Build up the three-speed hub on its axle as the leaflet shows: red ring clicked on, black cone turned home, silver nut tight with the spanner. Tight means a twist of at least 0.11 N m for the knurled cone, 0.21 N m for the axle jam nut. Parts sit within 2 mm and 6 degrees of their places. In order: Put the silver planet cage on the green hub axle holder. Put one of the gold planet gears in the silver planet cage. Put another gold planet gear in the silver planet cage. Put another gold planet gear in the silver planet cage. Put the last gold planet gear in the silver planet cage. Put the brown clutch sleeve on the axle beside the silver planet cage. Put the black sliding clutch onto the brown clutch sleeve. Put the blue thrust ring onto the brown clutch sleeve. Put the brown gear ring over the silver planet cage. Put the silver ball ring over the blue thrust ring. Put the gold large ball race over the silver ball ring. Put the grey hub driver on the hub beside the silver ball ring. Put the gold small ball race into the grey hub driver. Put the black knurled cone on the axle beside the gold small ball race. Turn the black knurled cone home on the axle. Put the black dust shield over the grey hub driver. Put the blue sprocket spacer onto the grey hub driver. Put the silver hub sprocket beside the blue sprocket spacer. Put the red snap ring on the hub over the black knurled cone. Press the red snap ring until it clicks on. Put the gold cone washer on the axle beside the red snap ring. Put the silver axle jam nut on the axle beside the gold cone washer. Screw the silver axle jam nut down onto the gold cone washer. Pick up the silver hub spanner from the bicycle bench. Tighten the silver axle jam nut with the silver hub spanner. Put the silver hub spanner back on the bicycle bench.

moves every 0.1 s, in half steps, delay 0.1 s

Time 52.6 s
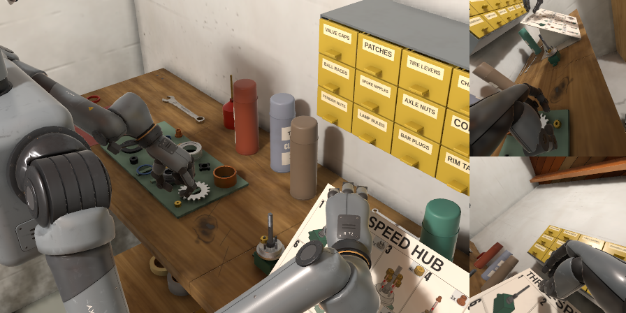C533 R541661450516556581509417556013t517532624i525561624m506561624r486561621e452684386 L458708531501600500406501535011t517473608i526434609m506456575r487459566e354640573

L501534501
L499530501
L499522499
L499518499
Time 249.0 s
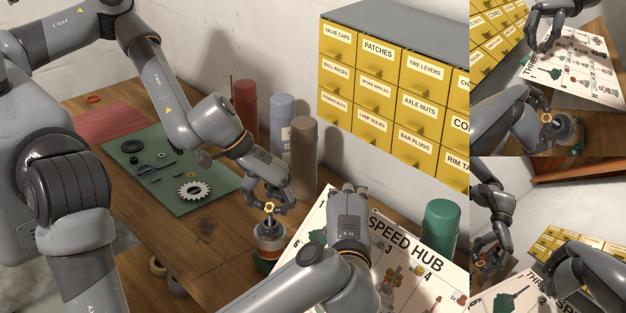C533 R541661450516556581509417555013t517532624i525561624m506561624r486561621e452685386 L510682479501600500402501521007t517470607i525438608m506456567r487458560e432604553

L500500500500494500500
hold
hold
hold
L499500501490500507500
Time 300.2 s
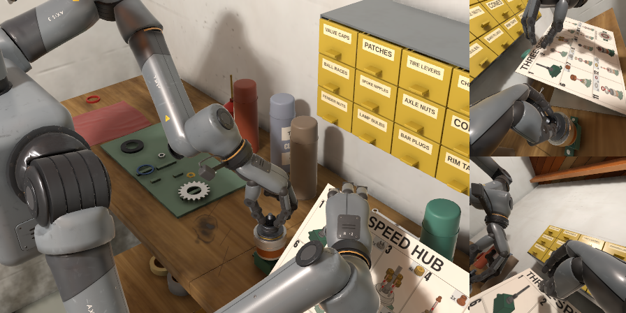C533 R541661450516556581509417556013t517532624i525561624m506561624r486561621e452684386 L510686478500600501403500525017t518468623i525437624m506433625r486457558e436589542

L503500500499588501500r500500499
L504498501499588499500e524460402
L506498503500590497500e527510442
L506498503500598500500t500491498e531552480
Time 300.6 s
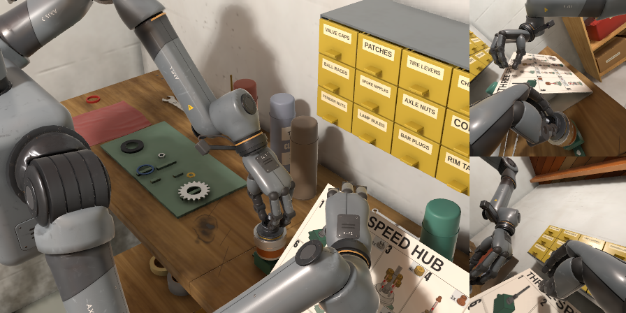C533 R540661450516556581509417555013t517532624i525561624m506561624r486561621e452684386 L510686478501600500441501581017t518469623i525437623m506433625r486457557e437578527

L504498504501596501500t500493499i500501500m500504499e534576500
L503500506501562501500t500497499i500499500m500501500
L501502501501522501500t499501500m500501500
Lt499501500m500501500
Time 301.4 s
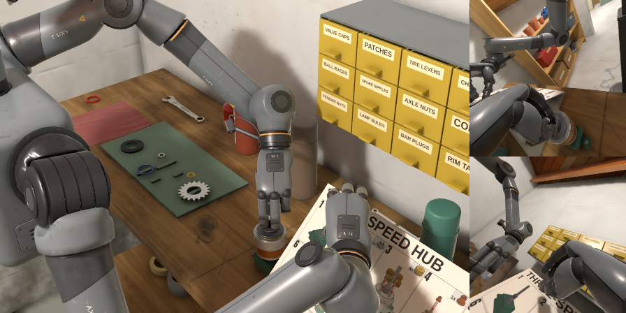C533 R540661450516556581509417556013t517532624i525561624m506561624r486561621e452685386 L510686479500600500501500600018t518469623i525437623m506433625r486457556e443590525

L501502499500454500500i500501500e480484540
L501500499500412500500
L499500499499394499500t500498499i500500501
L499500499499390499500
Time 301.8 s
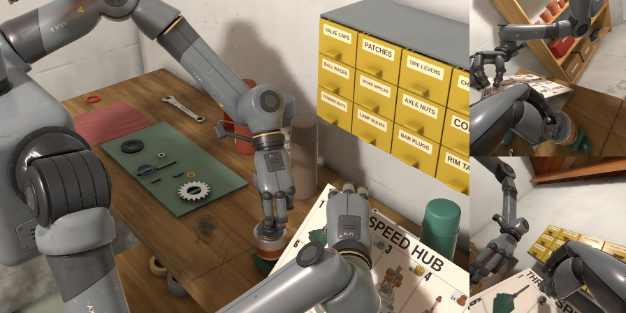C533 R541661450516556581509417555013t517532624i525561624m506561624r486561621e452684386 L510686479500600500467500595017t517470623i525438623m506434624r486457556e440586531

L500500497499390499500
L501500499500390500500m500501500
L501500499500390500500t501497499
L501502499501390499500
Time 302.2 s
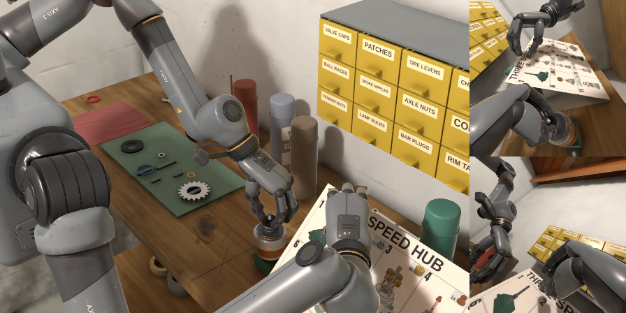C533 R541661450516556581509417555013t517532624i525561624m506561624r486561621e452684386 L510686478500600499408500540018t517470623i525438624m506433624r486457556e435581535

L503502497503390500500e525492426
L503500497501390501500t501497500m500501500
L503500497501390499500i500499500e534532435
L503502497501390499500t501496500e537566460
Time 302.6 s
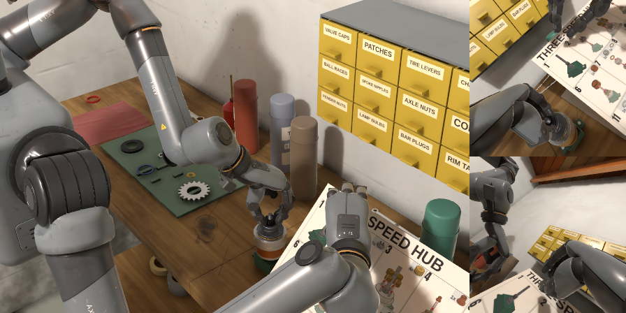C533 R540661450516556581509417556013t517532624i525561624m506561624r486561621e452684386 L510686478500600499409500459018t517470623i525438624m506433625r486457556e440581522

L503502500500388500500e538594473
L501502501500398503500i500501499m500502499e532606479
L499502501501436501500
L497502500501476501500t501497499i500501500
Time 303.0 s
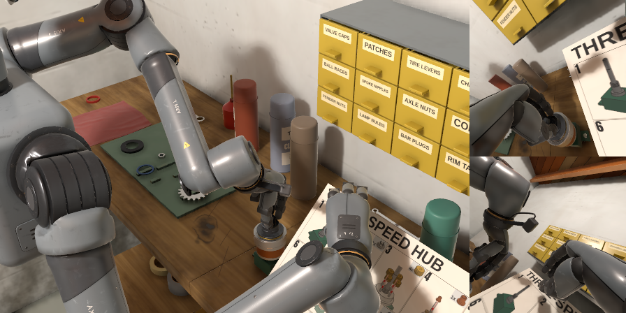C533 R541662450516556581509417556013t517532624i525561624m506561624r486561621e452685386 L511686478500600500467500406017t518469623i525437624m506433625r486457556e447598516

Lm500503499
L500502500t500499500i500496502m500502500r500503510
Lt499496499i500498500m500503499r500503509
L500502500500508500500t499494499i500499500m500504499r500501504
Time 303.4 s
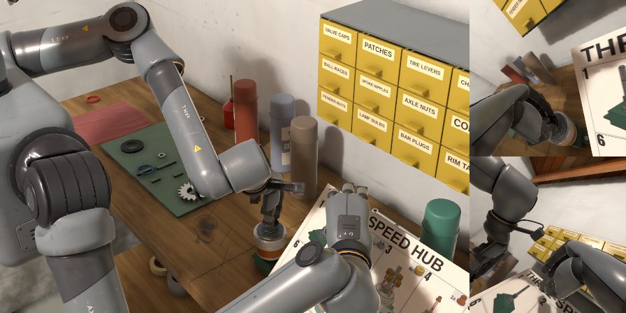C533 R541661450516556581509417556013t517532624i525561624m506561624r486561621e452685386 L510686478500600501477501403017t518468623i525437624m506433625r487458558e448601515

L500502500500546500500t500493498i500501499m500504498r500500497
L501500501500588500500t500495499i500501500r500500497
L499500501500606500500t500494498r500500497
L497500503500610500500t500492498i500501500m500505498r500500497e466466579
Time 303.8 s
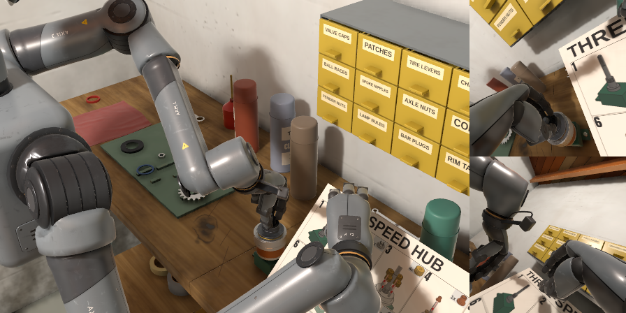C533 R541662450516556581509417555013t517532624i525561624m506561624r486561621e452685386 L511686478500600501446501416017t517468623i525437624m506433625r487460561e446597521

L497500503500612500500m500506498
L499500504500610500500r500499498e459482575
L499500504499610501500
L499500504499608501500r500499499e468484544
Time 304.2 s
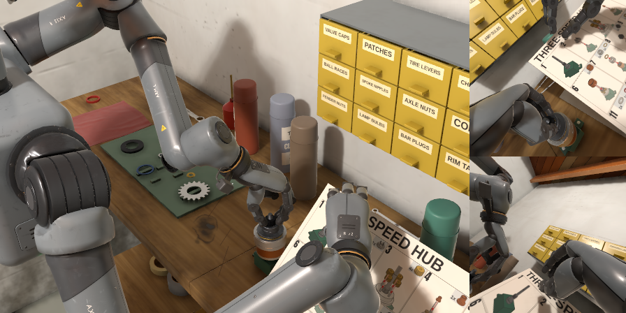C533 R540661450516556581509417555013t517532624i525561624m506561624r486561621e452684386 L510686478500600501401500484017t518468623i525437624m506433625r487459558e439592538

L499502504500600500500r500499499
L500502503500590500500r500499499
L501502501497586500500
L506498500499584499500e524452397
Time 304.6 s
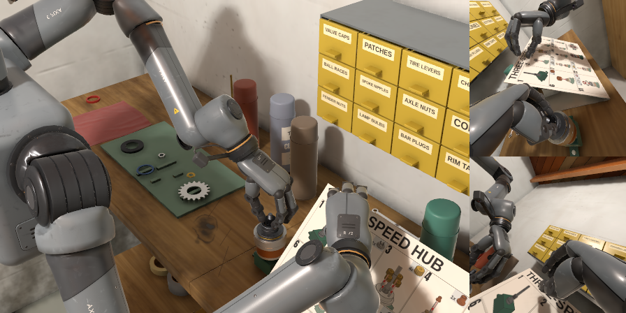C533 R541661451516556581509417556013t517532624i525561624m506561624r486561621e452684386 L510686478500600501417500556017t518467623i525436624m506433625r487458557e435585540

L506498500500586497500e527504439
L503498503500594500500t500491497m500504498e530546482
L504500504500600503500t500491498i500501500m500503499e535578498
L503502506503570503500t500497499m500498501e524564504
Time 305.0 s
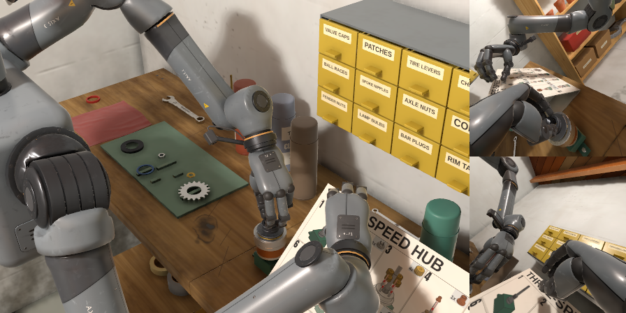C533 R540661450516556581509417555013t517532624i525561624m506561624r486561621e452685386 L510686478502600499470501595015t518469623i525437624m506437623r486458557e440583526

L501500501501528501500t499502500i500499500m500497501
Lt499504501m500497501
L501502499
hold
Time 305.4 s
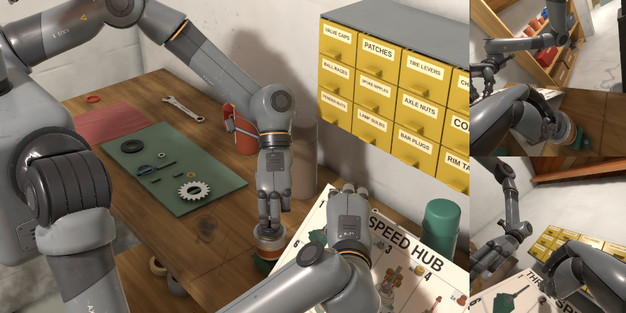C533 R541662450516556581509417555013t517532624i525561624m506561624r486561621e452684386 L510686479500600499501501600017t518469623i525437624m506435624r486458557e443591527

Li500501500
L501502499501498501500
L501502499501462501500e485486527
L501502499500418500500
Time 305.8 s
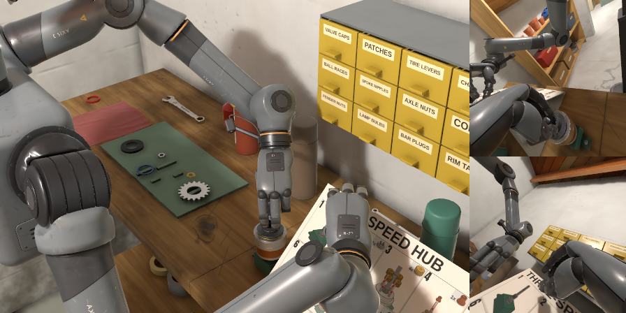C533 R541661450516556581509417556013t517532624i525561624m506561624r486561621e452684386 L510686479500600500500500600019t518471624i525437624m506434624r486458557e443591526

L500502500499396499500
L499500499499390499500t500499499
L501500499501390499500m500501500
L501500499501390499500
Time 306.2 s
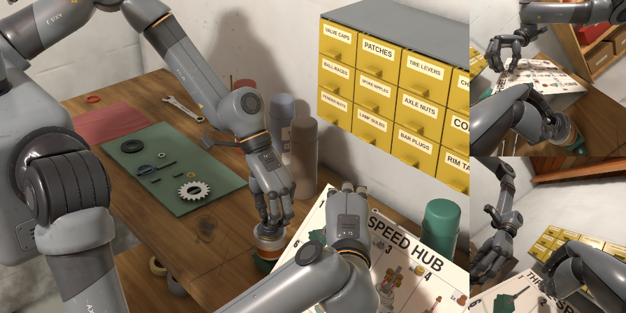C533 R540661450516556581509417556013t517532624i525561624m506561624r486561621e452685386 L510686479500600499435501576019t518471624i525438624m506433625r486458557e437583535

L501500499501390499500
L501500499500390500500m500501500
L501500499500388500500
L501500499501390499500t501499500
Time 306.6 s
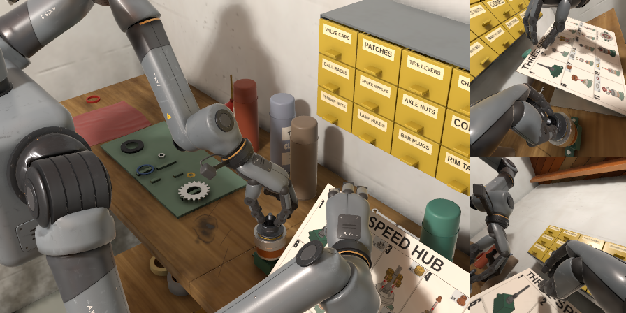C533 R541661450516556581509417556013t517532624i525561624m506561624r486561621e452685386 L510686478500600499400500504019t517471623i525437624m506434625r486458557e437579529

L503500497501390499500e534534443
L503500497501390499500e538566465
L500502500501390501500e540592474
L499502501501392501500e534602474
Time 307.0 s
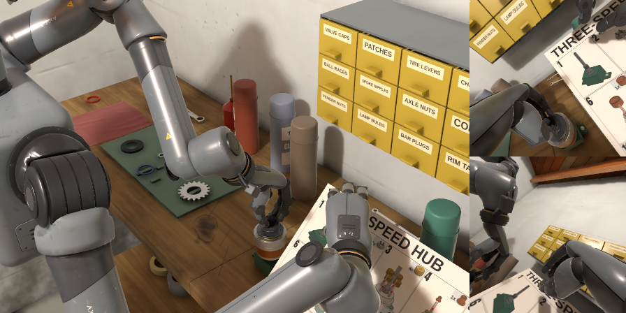C533 R541661450516556581509417555013t517532624i525561624m506561624r486561621e452684386 L511686478501600499430500429019t518471623i525437624m506434625r486458557e443586519

L497500500501426501500m500501499
L497500497501470501500
Lt500499500
Lt499499500i500497501r500502507
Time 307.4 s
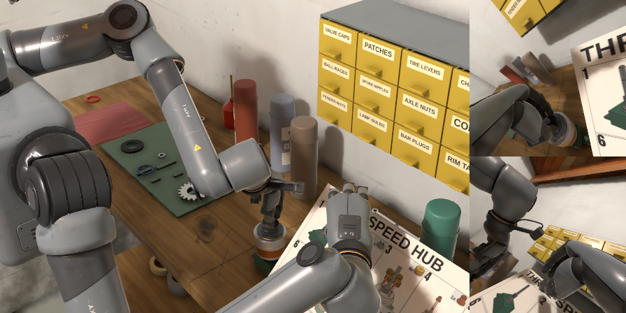C533 R541662450516556581509417556013t517532624i525561624m506561624r486561621e452684386 L511686478500600500476500403019t518471623i525437624m506434625r486458557e448600514

Lt499496500m500501500r500502510
L500500500
Lt499500500i500501500
Lt500497499i500503499m500503499r500500501
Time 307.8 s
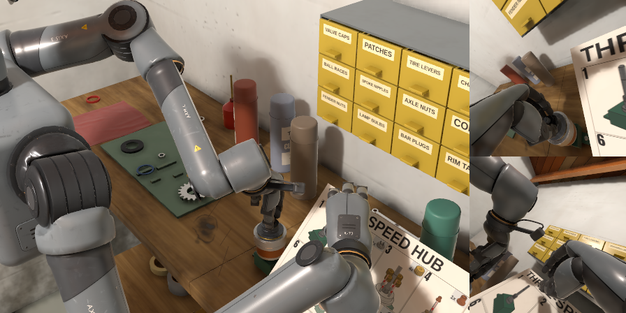C533 R541661450516556581509417556013t517532624i525561624m506561624r486561621e452684386 L511686478500600500476500403019t517469624i525434625m506433625r487460565e448600514

Lt500493498i500504499m500505498r500500497
L500500500500502500500t501491497i500504499m500506498
L500500500500536500500
L500500500500582500500t501491498i500504499r500500497
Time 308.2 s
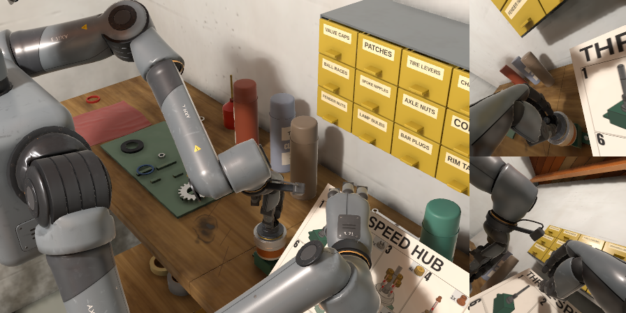C533 R541662450516556581509417555013t517532624i525561624m506561624r486561621e452684386 L511686478500600501472500404017t517468623i525436624m506433625r487460564e448600514

L499500501500604500500
L497500503500608500500r500500497
L497500503500610500500e462470578
L497500503500610500500t500491497r500500497
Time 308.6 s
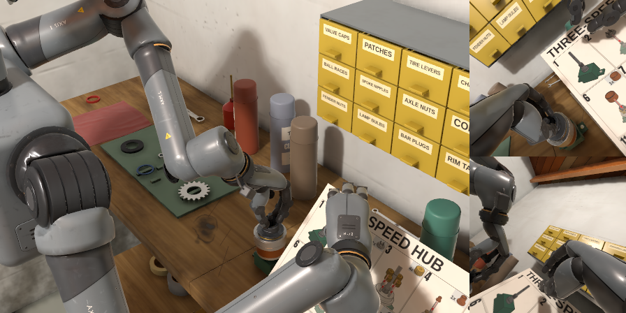C533 R541661450516556581509417555013t517532624i525561624m506561624r486561621e452684386 L511686478500600501413500451016t518468623i525437624m506434625r487460561e443593528

L499500504500610500500e461488568
L497500506499610501500
L499502504499602501500r500499498e480472514
L500502503500594500500
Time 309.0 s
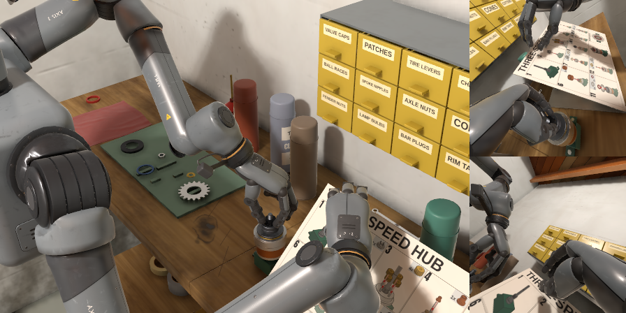C533 R541661450516556581509417555013t517532624i525561624m506561624r486561621e452684386 L510686478500600500405500531016t518468623i525437624m506433625r487460558e436589542

L501502501500588500500
L504500501499586499500r500499499e522454401
L506498503499588499500e528498429
L506498503500596500500e531542472
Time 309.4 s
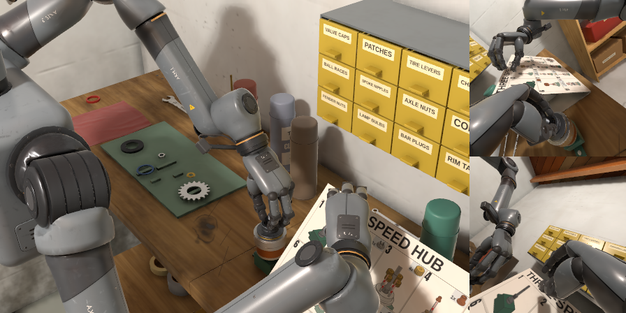C533 R540661450516556581509417555013t517532624i525561624m506561624r486561621e452684386 L510686478501600500445501583017t518469623i525438624m506434625r487458557e437579529

L504500504501602501500t500492498r500499500e534574497
L503500506503570503500t500496499i500499500m500501499e525564503
L504500504501528501500t500501500i500498500m500499500r500501500
Li500498500r500501500
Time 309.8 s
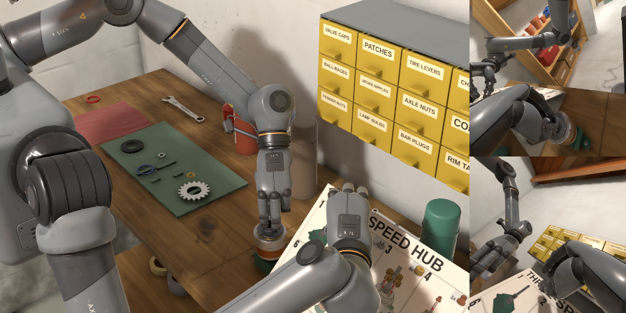C533 R541662450516556581509417556013t517532624i525561624m506561624r486561621e452684386 L510686479500600500500500600016t519468623i525438624m506433625r486457556e443589526

L501500501500500500500t499502500
hold
L503502500
L501502499500496500500
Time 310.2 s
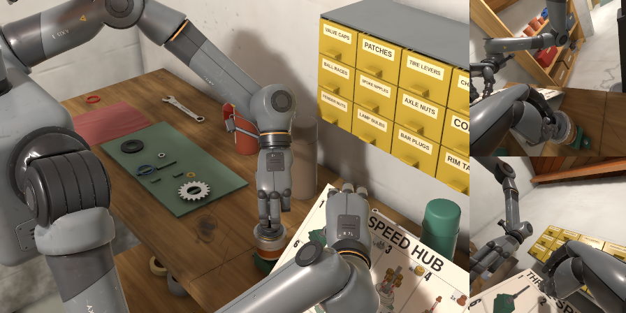C533 R541661450516556581509417556013t517532624i525561624m506561624r486561621e452684386 L510686479500600500501500600019t518470623i525437624m506432625r487458557e443591526

L500502500500462500500m500501500e485486530
L501502499500420500500i500500501
L500500497499396499500
L499500499499390499500
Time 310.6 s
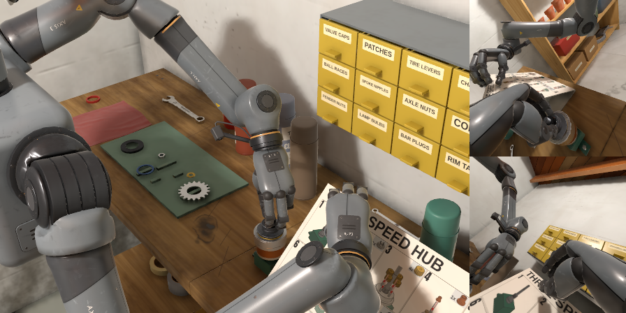C533 R541661450516556581509417555013t517532624i525561624m506561624r486561621e452685386 L510686479500600500462500593018t518470623i525438623m506433625r487458557e440587531

L501500499500388500500i500498501
L503502497501390499500
L501502499501390499500
L501500499500390500500
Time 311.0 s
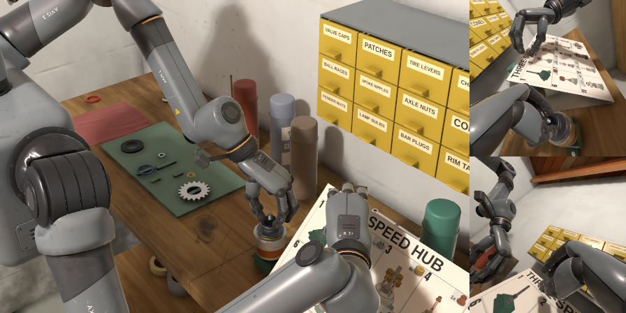C533 R541661450516556581509417555013t517532624i525561624m506561624r486561621e452685386 L510686478500600499406500534019t518470623i525437625m506433625r487458557e435581535

L500500497500390500500i500500499e525492432
L501500496501390499500i500501499
L503500497503390500500r500500501
L503500497503390500500t500501500e535558453
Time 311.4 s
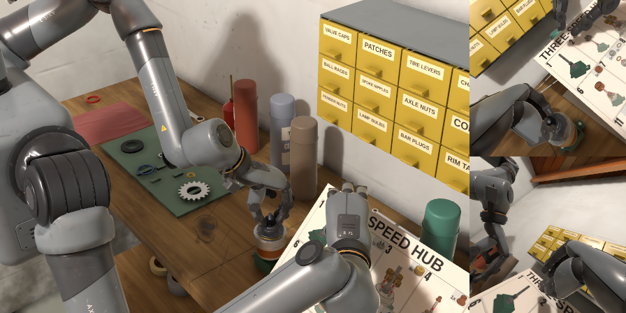C533 R541661450516556581509417556013t517532624i525561624m506561624r486561621e452684386 L510686478500600499411500454019t518471623i525437624m506433625r487458557e440580523

L501500499501388499500e538590473
L500502500500392500500e534608480
L499502501500428503500m500501500e523584486
L497502500501470501500i500499500r500500501
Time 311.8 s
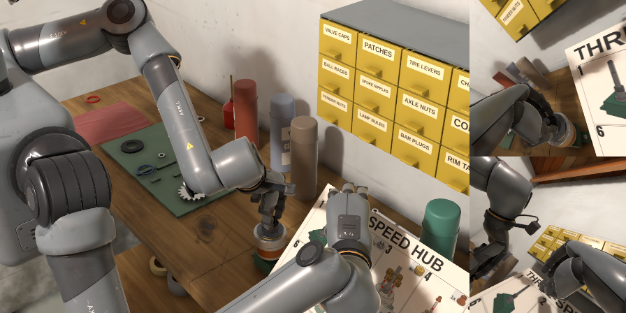C533 R541662450516556581509417556013t517532624i525561624m506561624r486561621e452685386 L511686478500600500470500404020t518472623i525437624m506433625r487458557e447597516

Lt500499500
Lt499499500i500498501m500503499r500502509
Lt499496500i500502501
Lm500502499
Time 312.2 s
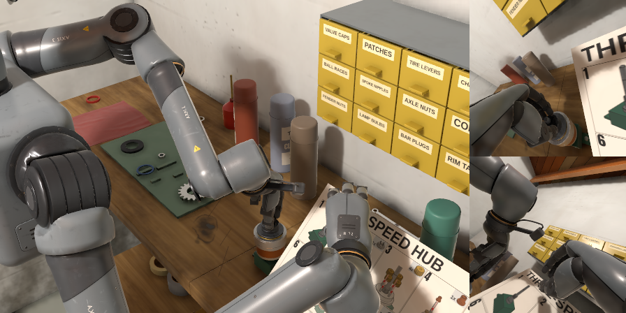C533 R540661450516556581509417556013t517532624i525561624m506561624r486561621e452684386 L510686478500600501477501403020t517471623i525436624m506434625r487460562e448602515

Lt500496500i500504500
Lt500501500i499505500
Lt501495499i500503499m500504499
Lt501487496i499507497m500508497r500500498
Lt502479493i499510496m500511496r500500497
L499500499500504500500
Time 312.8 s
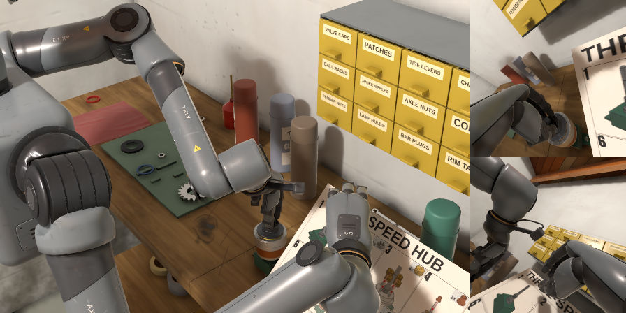C533 R541662450516556581509417556013t517532624i525561624m506561624r486561621e452684386 L511686479500600501477501403016t516469623i525438625m506435625r487460566e448602515

L499500499500538500500r500500497
L500500500499580501500r500500497
L499500501499604501500e473460572
L497500500500610500500r500500497
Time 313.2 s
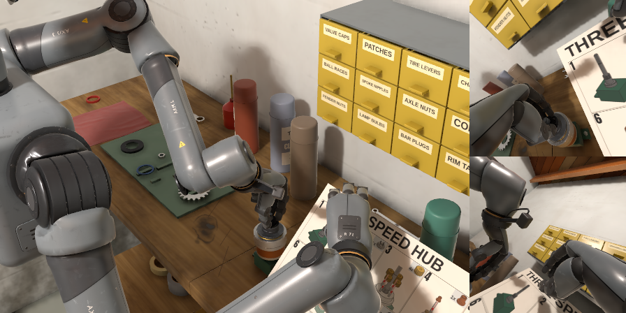C533 R541661450516556581509417555013t517532624i525561624m506561624r486561621e452684386 L511686478500600501440501420016t516469623i525438625m506435625r487460562e446598521

L497500500500610500500e462470575
L497500503499608501500
L497500503499610501500r500499498e461486565
L497500503500608500500
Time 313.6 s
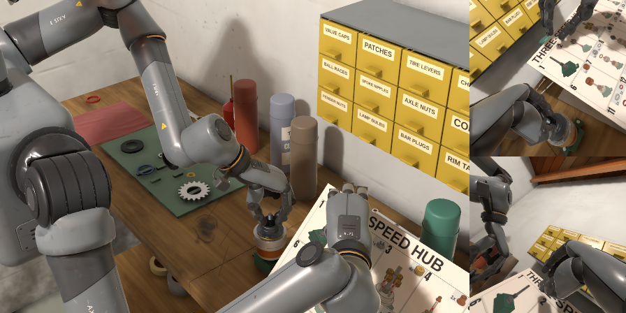C533 R541662450516556581509417555013t517532624i525561624m506561624r486561621e452685386 L510686478500600501400500490016t517469623i525438625m506435625r487460559e439592538

L497502503500600500500e482472513
L497502503499590501500r500499499
L500502503499586501500
L504500501499584501500e524446394
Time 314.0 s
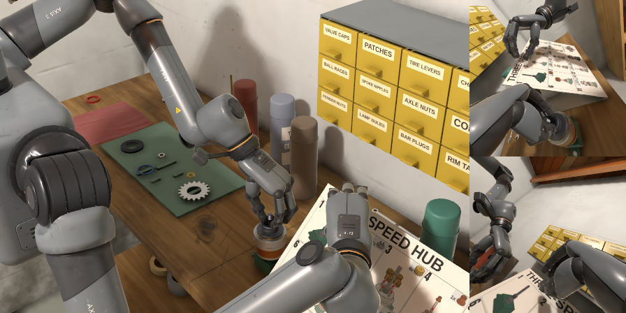C533 R541662450516556581509417556013t517532624i525561624m506561624r486561621e452684386 L510686478501600500420501560016t517468623i525438625m506434625r487459558e435585540

L504498501500584500500r500499499e527490422
L504498501500590500500e527534470
L503500503501600501500r500499499e534572497
L503500506503578503500t502482494i499507497m500508496r500500501e527568501
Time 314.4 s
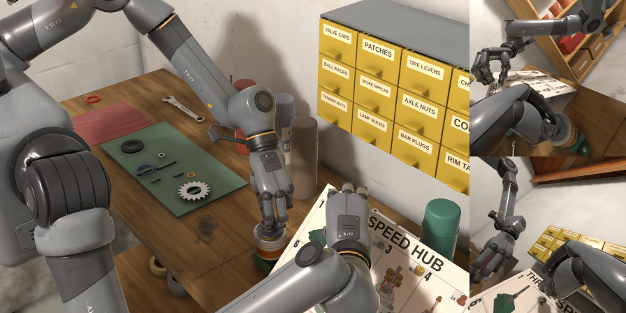C533 R541661450516556581509417556013t517532624i525561624m506561624r486561621e452685386 L510686478501600499476501597015t517469624i525440624m506435625r486458557e440582526

L503500506501534501500t501491497i500502499m500505498r500501505
Lt500501500i500498500m500501499
Lt500504500i500496500m500500499r500502507
Lr500501506
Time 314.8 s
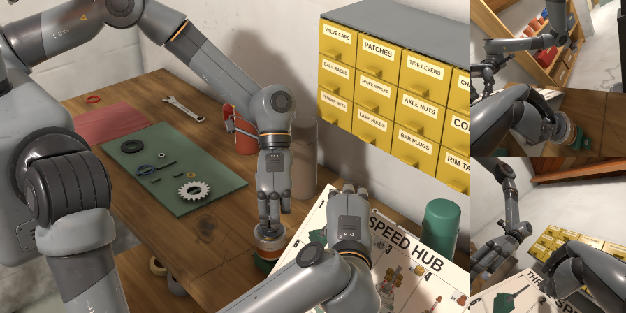C533 R541662450516556581509417555013t517532624i525561624m506561624r486561621e452684386 L510686479500600499501501600017t517469623i525438624m506434625r487459561e443591527

L503500500t500504500r500501505
Lt500502500
Lm500502500
Lt500499500m500501500
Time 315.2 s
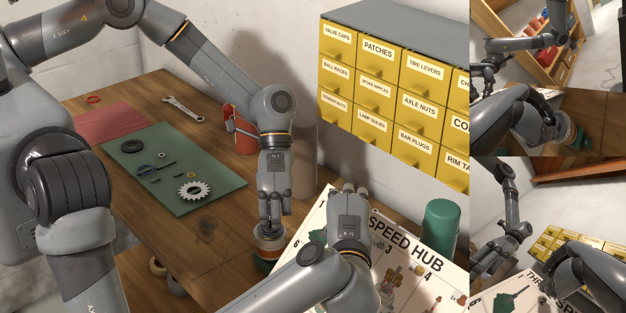C533 R541662450516556581509417555013t517532624i525561624m506561624r486561621e452684386 L510686479500600499501501600022t517473623i525434625m506433624r487460567e443591526

Lt500495499i500502499m500502499r500500499
Lt501491498i500504499m500503498r500500497
L500500500500472500500t501491498i500504499e489490523
L500500500500428500500m500504499r500500497
L499500499500400500500r500500497
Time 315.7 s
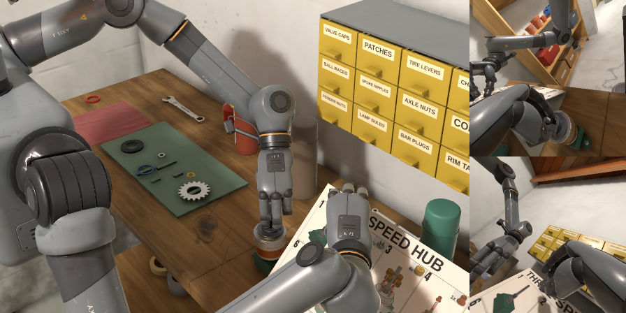C533 R541662450516556581509417555013t517532624i525561624m506561624r486561621e452684386 L510686479500600500492500600017t517469622i525437624m506434624r487460564e442590528

L497500497500390500500r500500497
L497498497499390499500t501499500i500501500m500501500r500500497
L499500496499390499500t501500501i500500501r500499498
L499500496500390500500t501501501
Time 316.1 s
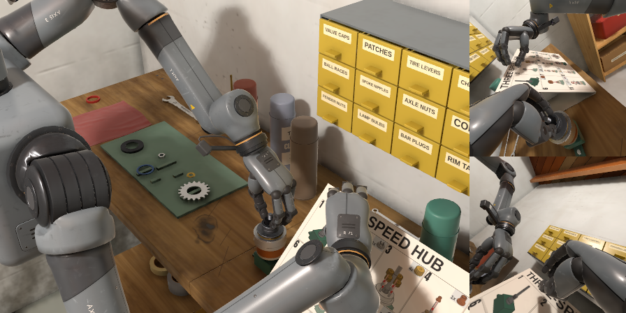C533 R541661450516556581509417556013t517532624i525561624m506561624r486561621e452685386 L510686479500600499423501564017t516469623i525436624m506434624r487460561e436582535

L499500496500390500500i500499500m500499500r500499501e515484450
L501500496501390499500t501501500i500498500r500500503
L504500496503392500500r500501504e527496416
L503500497501392501500t500502500m500501500r500501505e531522432
